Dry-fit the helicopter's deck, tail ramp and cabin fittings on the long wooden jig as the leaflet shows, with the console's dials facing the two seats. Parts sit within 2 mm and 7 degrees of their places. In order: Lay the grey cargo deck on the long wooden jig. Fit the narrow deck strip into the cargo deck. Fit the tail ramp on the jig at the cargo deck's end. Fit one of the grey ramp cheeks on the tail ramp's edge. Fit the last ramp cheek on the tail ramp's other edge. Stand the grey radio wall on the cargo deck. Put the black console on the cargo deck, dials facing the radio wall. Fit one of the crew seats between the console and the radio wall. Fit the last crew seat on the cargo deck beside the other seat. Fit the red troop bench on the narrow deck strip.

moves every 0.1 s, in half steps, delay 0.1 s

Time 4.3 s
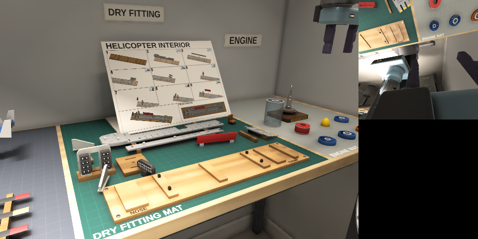C519 R587511404500600500588500547072e570444326

hold
R492504500500496500500
R480510501500492500500
R458520506500482500500
R431530508500470500496
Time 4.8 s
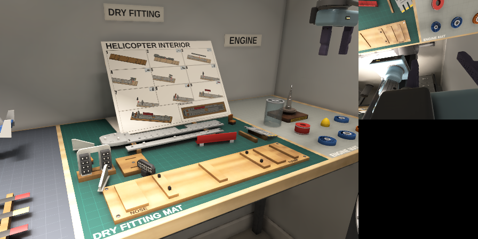C519 R582513404500600500585500553072e569444326

R409540509500460500500
R395546508500454500500
R387552510500450500500
R385552512500450500497
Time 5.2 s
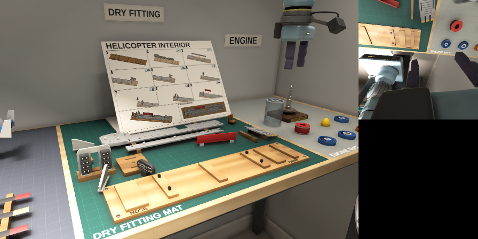C519 R560523406500600499562501578068e565445330

R385552512500450500500
R385552510500450502500
R385550510500450502500
R387550512502450500496
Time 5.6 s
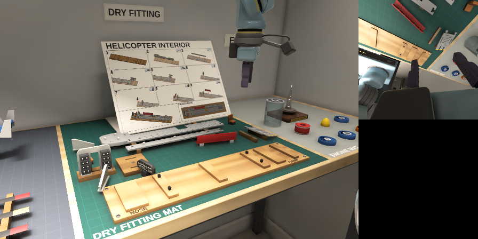C519 R535535409500600499528501596065e560449339

R387552512502450500500
R387552510500450500500
R385552510500450500500
R389550510500452502497
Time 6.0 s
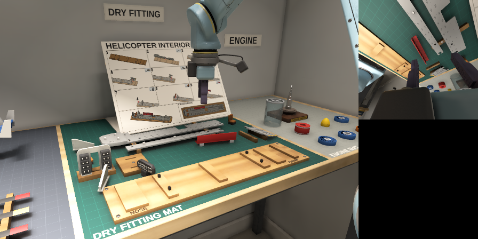C519 R509546411500600499489501599061e551456352

R397552510500456502500
R405556511502458500500
R423556508502466500500
R444556505500476500500
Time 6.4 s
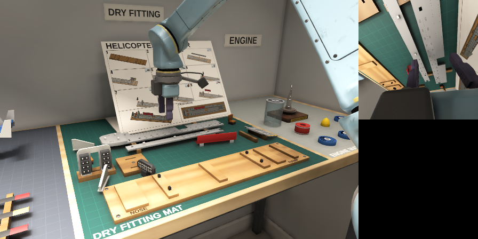C519 R491557413500600499461501592058e542464361

R468546504500486500500
R488528501
R500512500
hold
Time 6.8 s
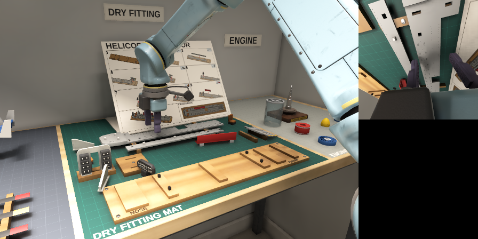C519 R485565413500600499453501588058e536471367

hold
hold
hold
R500512498
R500522496
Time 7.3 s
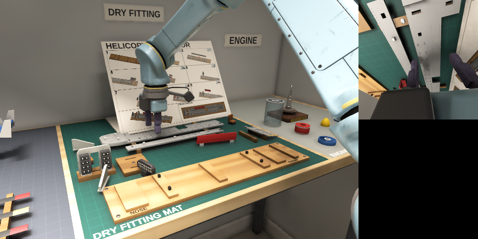C519 R485566413500600499453501588058e536472367

R500522498500500502500
R500516500
R500512502
R500508502
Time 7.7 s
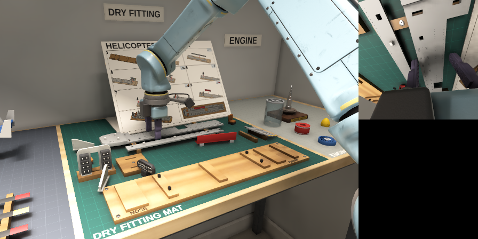C519 R485570413499600499453500588058e536473369

R500502502
hold
R500500500500500500460
R500500500500500500460
R500500500500500500460
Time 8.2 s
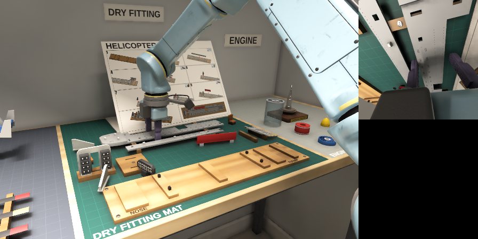C519 R485571413499600499453500588056e536473369

R500500500500500500460
R500500500500500500490
R500500500500500500490
R500500500500500500490
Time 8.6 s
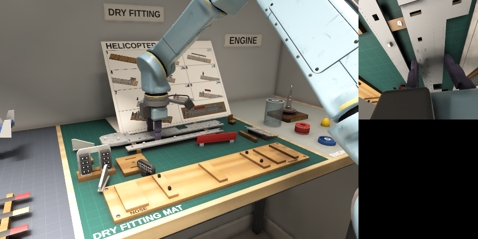C519 R485571413499600499453500588046e536473369

hold
hold
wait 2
R500488500
R500474498
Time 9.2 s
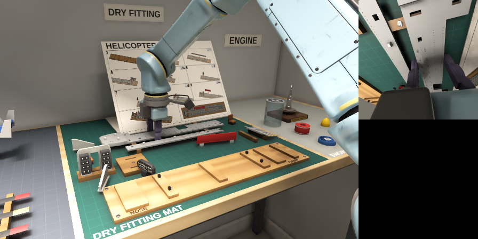C519 R485570413499600499453500588046e536473369

R505452490
R509438476
R519436449
R528450423e533442440
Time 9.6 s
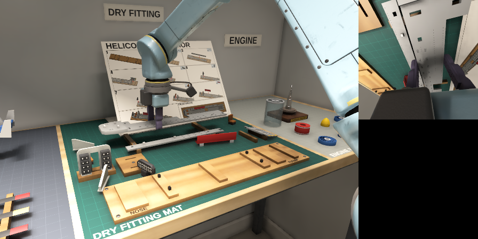C519 R487558407499600500453500588046e540465361

R535466404e536442432
R540480396
R542490388
R542498386
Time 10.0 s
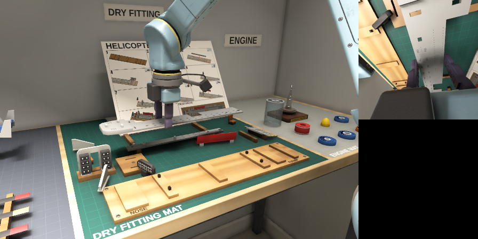C519 R495553385499600500453500588046e547452344

R540504388
R540510394
R535524406
R530538420
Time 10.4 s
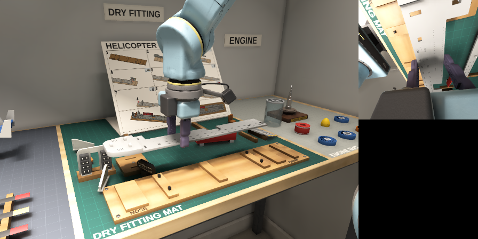C519 R504556362499600500453500588046e550445329

R519548447
R512550471
R505538488
R502520496
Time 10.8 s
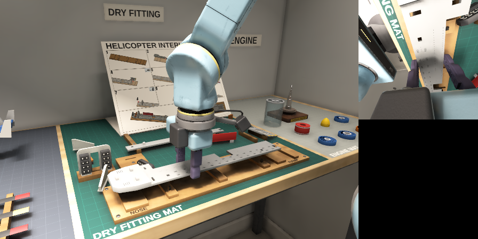C519 R507565354500600499453500588046e547447331

hold
hold
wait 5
R500506500
R502512500
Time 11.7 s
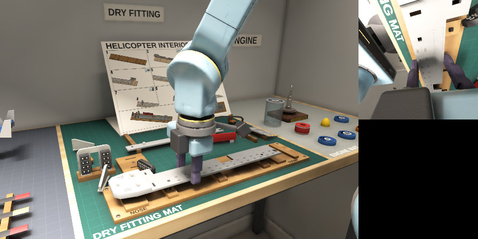C519 R507566354499600500453500588046e546447332

R502514500
R502512500
R500510500
R500508500
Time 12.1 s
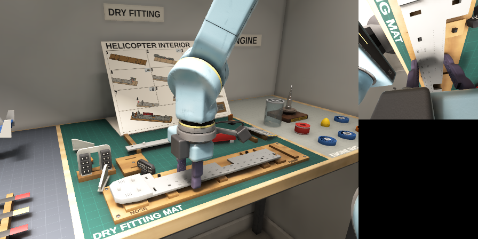C519 R507569354500600499453500588046e545448335

R500504500
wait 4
R500502500500500500510
R500502500500500500508
hold
hold
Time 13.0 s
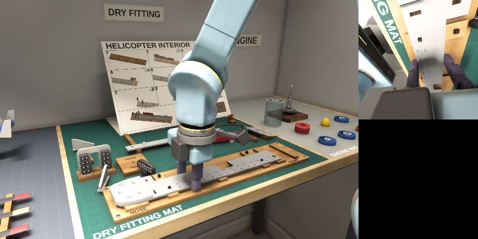C519 R507570354499600499453500588046e544448335

hold
hold
R500500500
hold
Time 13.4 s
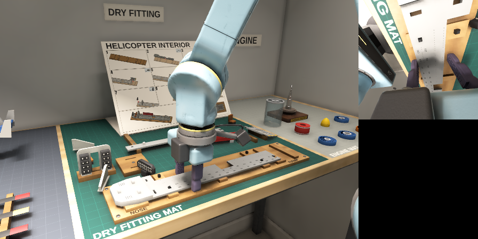C519 R507570354499600499453500588054e544448335

hold
R502500498
R502494496
R500482498
R500472508
R499466526
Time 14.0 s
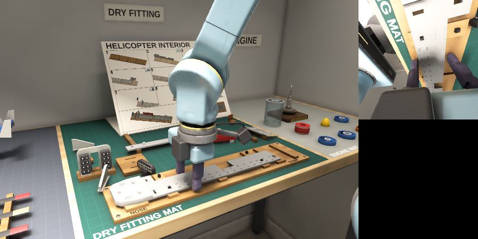C519 R508568354499600500453500588054e547447332

R497468552500500500494
R496472580
R493482600498500500488
R492488612
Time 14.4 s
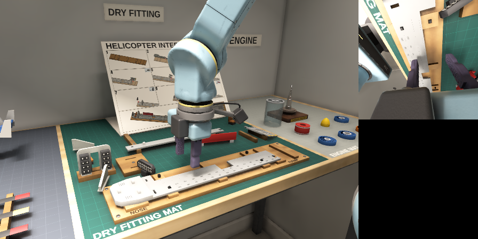C519 R507561367499600500453500588046e550449337

R494494618500500498495
R494496616
R492502612502500500496
R494508606
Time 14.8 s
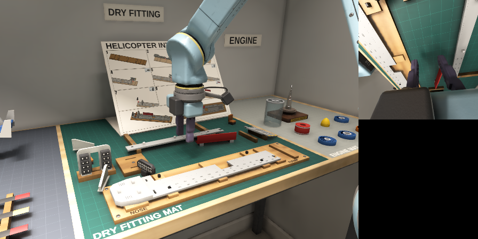C519 R505560392500600499453501588035e550456352

R495518586
R495528560
R496528532
R499520512
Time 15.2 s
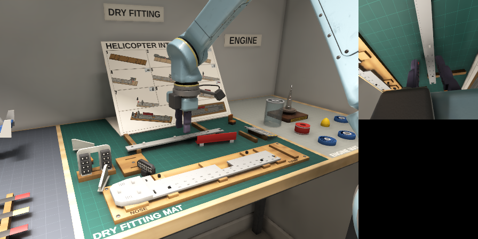C519 R504563408500600499453501588033e549463361

R500510502500500500497
hold
hold
hold
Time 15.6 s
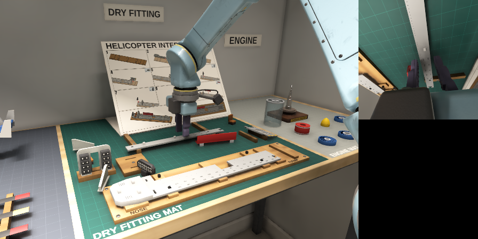C519 R504566410500600499453501588030e548465363

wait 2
R500508500
R498516500
R498518502
R498516502
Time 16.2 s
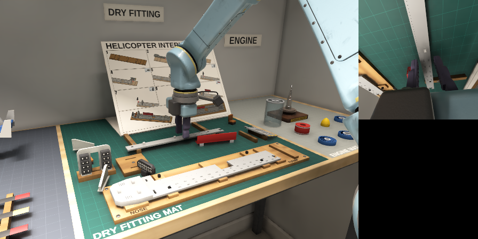C519 R504568410500600499453501588030e548466364

R500512502
R500508502
hold
hold
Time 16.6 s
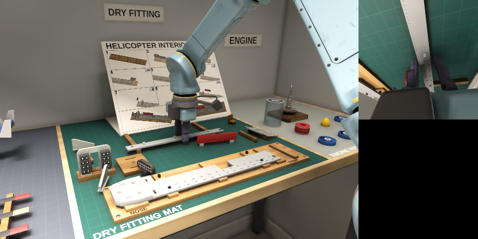C519 R504571410500600499453501588030e547467365

R498500500500500500470
hold
R500500500
hold
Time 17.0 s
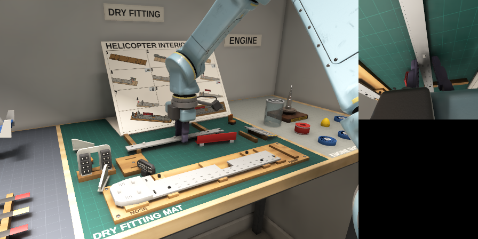C519 R503571410500600499453501588022e547467366

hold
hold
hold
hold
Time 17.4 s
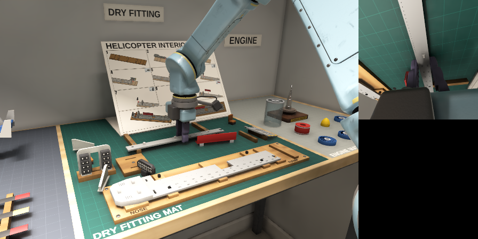C519 R503571410500600499453501588021e547467366

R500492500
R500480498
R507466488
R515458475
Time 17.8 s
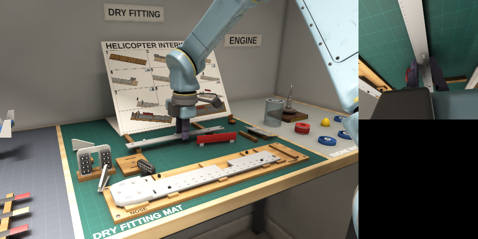C519 R504567409500600499453501588022e548465363

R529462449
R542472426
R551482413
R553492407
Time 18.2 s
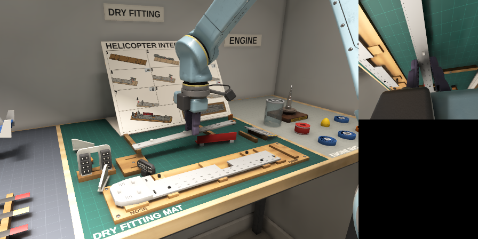C519 R512560395500600499453500588022e554455350

R551502409
R546510420
R533522444
R520528465
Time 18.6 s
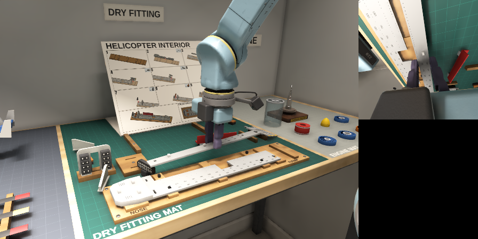C519 R522562378500600499453500588021e557448338

R509524484
R502514496
R500508500
hold
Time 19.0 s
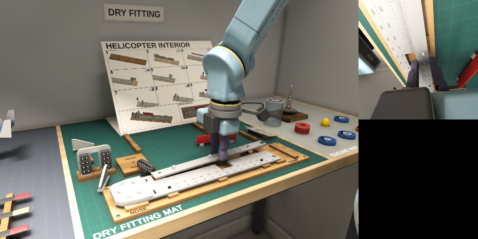C519 R523566376499600499453501588021e557449340

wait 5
R500502500500500500500
R498504502500500504500
R498508502
R500512500
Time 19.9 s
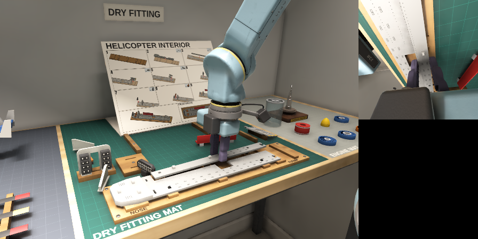C519 R523567376497600499453500588021e557450341

R500512498
R500510500
hold
hold
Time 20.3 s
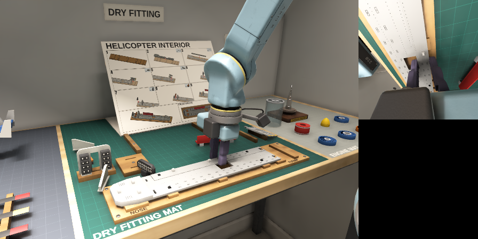C519 R523569376497600499453500588021e557450343

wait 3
R502502500500500500510
R500502500500500500509
R500500500
hold
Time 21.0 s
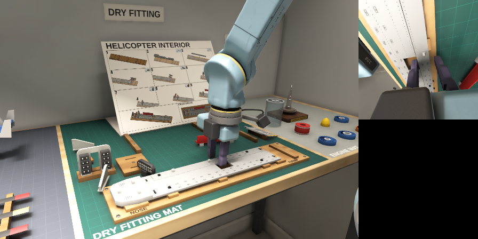C519 R523569376497600499453500588030e557451343

hold
R502500498
R502494496
R500486498
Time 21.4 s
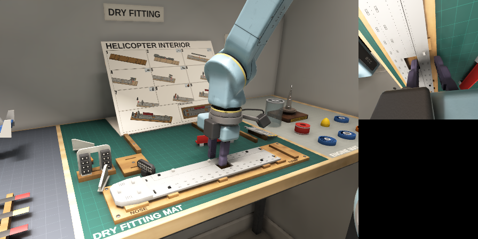C519 R523568375497600499453500588030e557450342

R506474508498506500503
R515464523498518502500
R530464544498534504509
R544472570496554506500
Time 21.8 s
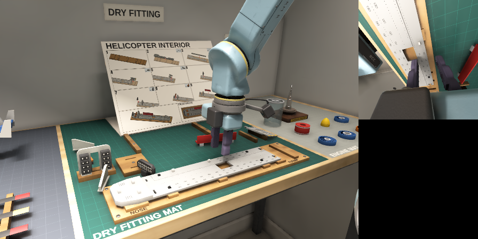C519 R527561380496600498466500594040e560448338

R557484591492568506508
R563490598492574506500e534524546
R565494602490578505509
R565496602490578505500
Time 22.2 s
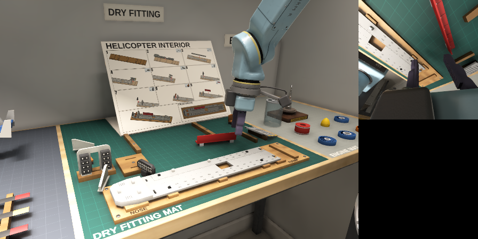C519 R540559401489599495520507598054e567453347

R563500600488574503508
R557506591488568503500
R548518575490556501503
R533528552494538500500
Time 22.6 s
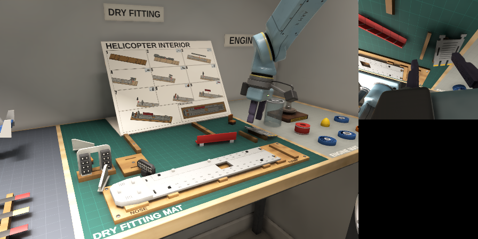C519 R553560421484598493565516574065e571462359

R516528529498522500500
R505520510
R502510500500502500500
R500504500
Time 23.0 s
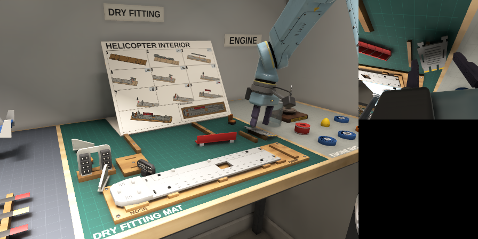C519 R555565425483598493573517566065e572465364

hold
hold
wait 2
R496508500500498500500
R494516500500498502500
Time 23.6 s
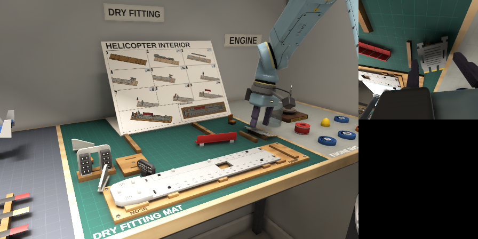C519 R555565425483598493572517567065e572465364

R496518500
R500516500
R500512502
R500508502
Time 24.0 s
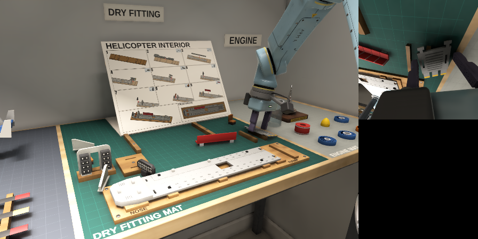C519 R554569425482598493572518567065e573467366

hold
hold
R500500500500500500460
R500500500500500500460
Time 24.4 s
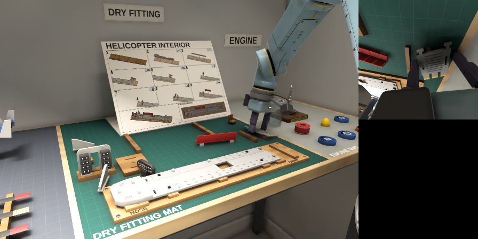C519 R554569425482598493572518567061e573467366

R500500500500500500460
R500500500500500500490
R500500500500500500490
R500500500500500500490
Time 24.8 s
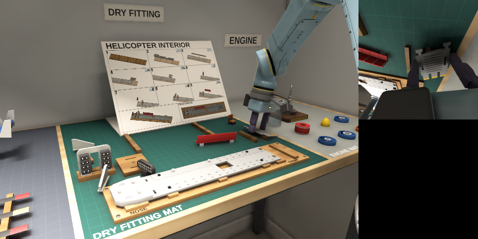C519 R554569425482598493572518567057e573467366

hold
hold
R500484500
R500466498500498500500
R503458484504486498500
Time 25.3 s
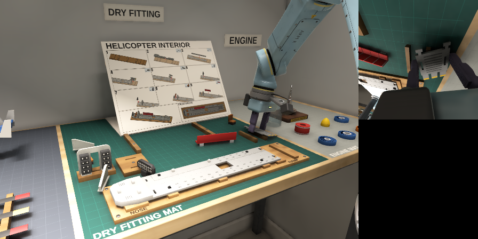C519 R554567425482598493572518567056e572466364

R508462466508468498500
R515472439514444497500
R521482415518422495500
R521492401520410493500
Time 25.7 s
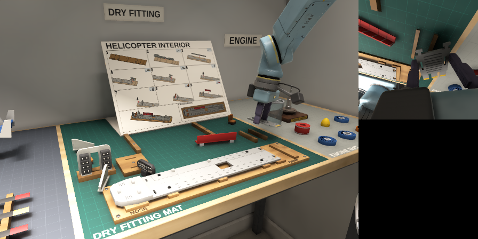C519 R556560415486599497547510588056e575457352

R523500399521406491500
R521508403517410489500
R521516407515414489500
R516528429511434491500
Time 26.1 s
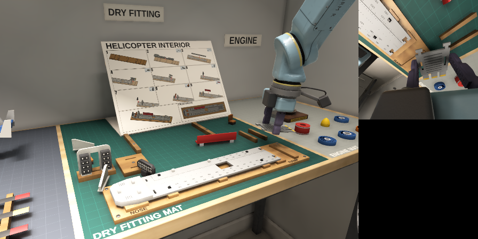C519 R561560396492600503487496599056e576450339

R510534456506460492500
R503528482502480496500
R500516494
R500508500
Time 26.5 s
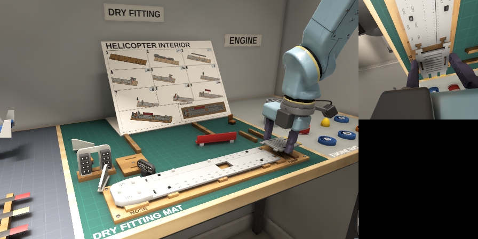C519 R563566385496600507453492588056e577449336

hold
hold
hold
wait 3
R500506502
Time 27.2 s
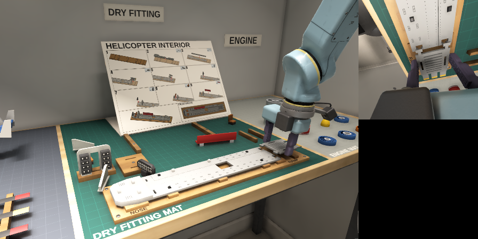C519 R563567385496600507453492588056e577449336

R498512504
R498512502
R500506500
R500504500
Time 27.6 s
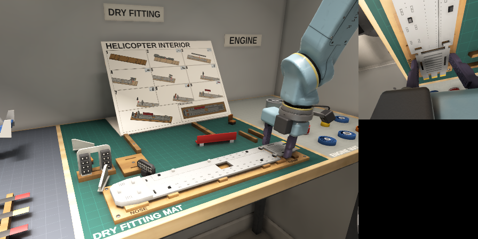C519 R563569385496600507453492588056e577450338

R498504500
R498504498
R500504500
R502504500
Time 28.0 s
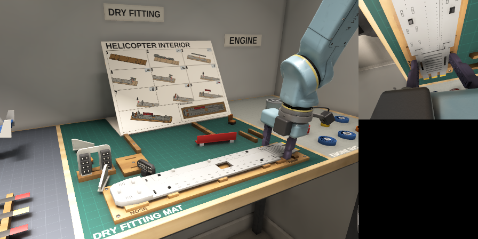C519 R563570385496600507453492588056e577450339

hold
hold
R500500500500500500500
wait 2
R500500500500500500510
R500500500500500500509
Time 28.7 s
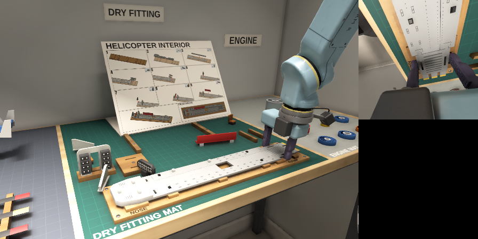C519 R563570385496600507453491588057e577450339

hold
hold
hold
R500500498
R502494496
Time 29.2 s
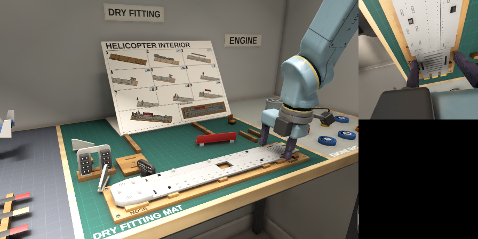C519 R563570385496600507453491588066e577450339

R502482498
R490470497500506500497
R470462494500516502500
R443462487498532502494
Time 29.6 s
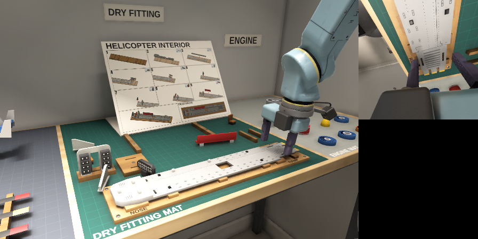C519 R560564384496600508458491591063e575447333

R413470479496550502500
R395480474496560504493
R389486474496562504500
R391490474494562504493
